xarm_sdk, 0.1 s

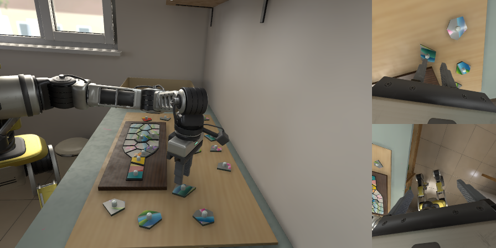R 320 -118 331, 0 0 -100, 0 -100 0, 110. L 475 413 78, -4 -3 -100, 45 -89 1, 33. Base. Camera 848 118 431, -72 57 -39, 60 80 7
right.set_servo_cartesian([320.2, -118.0, 331.2, 180.0, -0.1, 0.0])
right.set_gripper_position(850)
left.set_servo_cartesian([475.4, 412.8, 78.1, 179.6, 2.8, 26.9])
left.set_gripper_position(253)
base.move(0.0, 0.0, 0.0)

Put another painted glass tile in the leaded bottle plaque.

right.set_servo_cartesian([320.3, -118.2, 331.2, 180.0, 0.0, 0.0])
left.set_servo_cartesian([536.6, 414.4, 77.5, 179.9, 0.8, 30.0])
base.move(-0.2, -0.1, 0.0)
